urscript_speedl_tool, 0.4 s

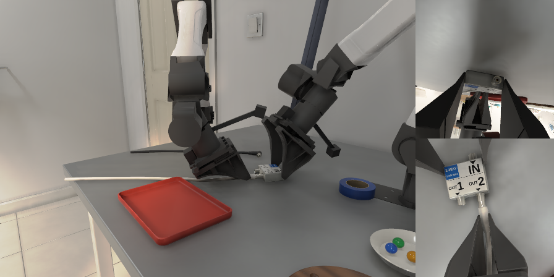R 78 236 570, 46 89 6, 11 1 -99, 11. L 161 237 595, -65 75 -11, 17 1 -98, 54. Camera 1053, -1 26 97, 100 2 0

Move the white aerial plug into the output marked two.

speedl(in_tool([0.013, -0.001, 0.007, 0.01, 0.01, 0.01]), a=5) # right
rq_move(250) # right
speedl(in_tool([0.000, 0.001, 0.000, 0.00, 0.00, 0.01]), a=5) # left
rq_move(104) # left
